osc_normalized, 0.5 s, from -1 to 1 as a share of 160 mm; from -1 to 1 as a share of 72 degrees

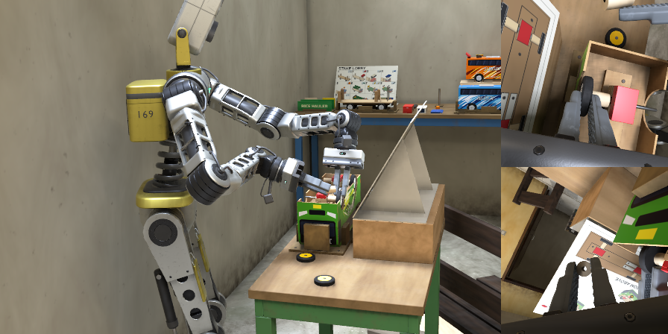R 421 -239 189, 90 -22 -37, -5 81 -59, 17. L 475 -142 154, -17 -38 -91, -94 34 3, 11. Base. Camera 201 -2053 665, 1 98 -22, 100 -2 -4

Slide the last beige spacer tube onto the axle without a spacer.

[-0.402, 0.630, -0.040, 0.393, -0.035, -0.239, 1.00, 0.000, 0.000, 0.000, 0.000, 0.000, 0.000, 1.00, 0.000, 0.000, 0.000]
